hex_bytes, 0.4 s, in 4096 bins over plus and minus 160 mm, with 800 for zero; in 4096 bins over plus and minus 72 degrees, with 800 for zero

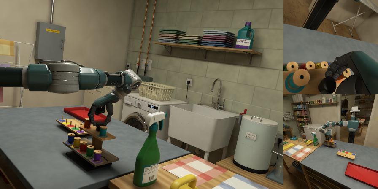R -134 293 983, 0 100 0, -99 0 -13, 26, tips 16 28 124, 24 68 125, 6 69 125, -10 43 56, -22 42 51. Base. Camera 454, 2 15 99, 99 -15 0

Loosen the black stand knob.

8008008008018007CCE1D8027E580A800800800800800800800800800800800800800800800
